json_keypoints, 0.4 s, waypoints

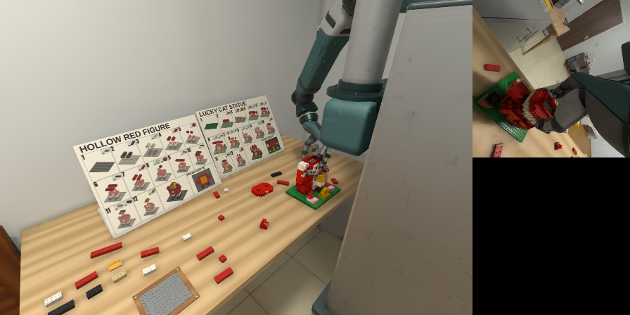R 250 383 133, -33 2 -94, -6 -100 0, 36, tips 15 11 124, 15 79 125, 6 45 63. Base. Camera -429 40 533, 59 66 -47, 74 -68 -3
{"arm": {"points": [289.3, 380.4, 246.5, 251.5, 410.9, 133.3, 248.3, 355.3, 133.1], "thumb": [14.7, 11.4, 124.2], "index": [14.6, 79.3, 125.1], "middle": [6.5, 44.8, 63.1]}, "base": [0.0, 0.0, 0.000]}

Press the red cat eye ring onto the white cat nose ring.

{"arm": {"points": [289.1, 381.0, 235.1, 250.9, 404.0, 121.8, 248.6, 362.8, 121.7], "thumb": [18.8, 47.4, 115.8], "index": [19.0, 45.2, 115.8]}}
